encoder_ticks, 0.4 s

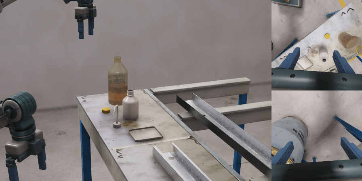R joints 46 0 71 1 -114 -1, 725 -234 1109, 5 2 -100, -2 100 2, 110. L joints 5 102 109 104 -90 22, 435 544 1325, 0 -2 -100, -6 100 -2, 76. Torso joints 942. Camera 1484 -1106 1771, -41 84 -34, 90 44 0
2575,2047,2851,2060,753,2039,110,2101,3205,3287,3226,1023,2297,76,942

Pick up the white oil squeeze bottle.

2485,2047,2990,2143,864,1987,110,2079,3166,3248,3236,1062,2453,68,942
